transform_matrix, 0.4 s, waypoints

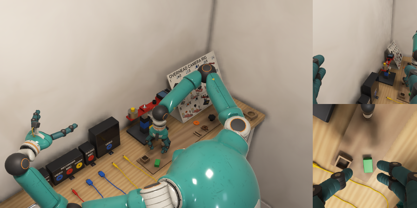R 351 -89 105, 4 -1 -100, -85 -53 -3, 39, tips 0 -29 145, 12 28 147, -12 27 146. L 465 343 472, 50 -87 -7, -87 -49 -12, 126, tips 0 75 145, 12 -74 147, -12 -74 147. Base. Camera -445 738 1297, 55 -56 -62, -70 -71 2
right matrix: 0.532 -0.845 0.040 0.351 -0.846 -0.533 -0.007 -0.089 0.027 -0.030 -0.999 0.105; gripper: 0.039; thumb: 0.000 -0.029 0.145; index: 0.012 0.028 0.147; middle: -0.012 0.027 0.146
left matrix: -0.066 -0.866 0.497 0.465 -0.118 -0.487 -0.865 0.343 0.991 -0.115 -0.070 0.472; gripper: 0.126; thumb: 0.000 0.075 0.145; index: 0.012 -0.074 0.147; middle: -0.012 -0.074 0.147
base: 0.000 0.000 0.000

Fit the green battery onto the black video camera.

right matrix: 0.565 -0.825 -0.005 0.339 -0.825 -0.565 -0.012 -0.074 0.007 0.011 -1.000 0.077; gripper: 0.038; thumb: 0.000 -0.028 0.145; middle: -0.012 0.027 0.147
left matrix: -0.066 -0.866 0.496 0.465 -0.118 -0.487 -0.865 0.343 0.991 -0.115 -0.070 0.472
